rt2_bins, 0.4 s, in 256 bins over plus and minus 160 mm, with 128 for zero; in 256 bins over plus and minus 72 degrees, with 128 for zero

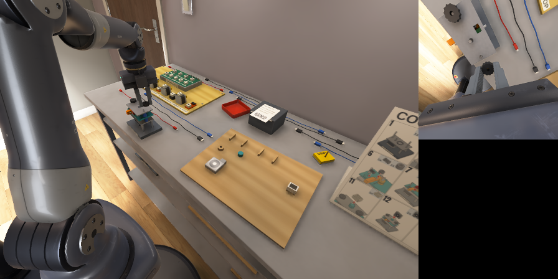R 462 258 153, 0 0 -100, 90 -43 0, 23. Base. Camera 99 -297 522, 60 44 -67, 59 -81 0

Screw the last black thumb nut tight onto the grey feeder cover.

0 124 141 123 129 128 130 222 128 128 128
